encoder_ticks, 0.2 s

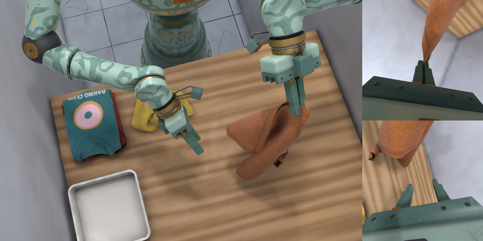R joints 36 30 -60 103 32 -60 -12, 514 -69 300, 69 37 -63, 69 -8 72, 50. L joints 72 33 -66 117 64 -114 -54, 542 129 539, 82 2 -57, -21 94 -27, 3. Torso joints 567. Base. Camera 697 -149 1302, -24 6 -97, 26 96 -1
2454,2395,1367,3217,2415,1367,1906,50,2862,2422,1298,3377,2779,752,1432,3,567,0,0,2048

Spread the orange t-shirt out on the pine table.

2454,2394,1367,3216,2415,1368,1905,50,2911,2481,1203,3402,2730,820,1340,0,567,0,0,2048
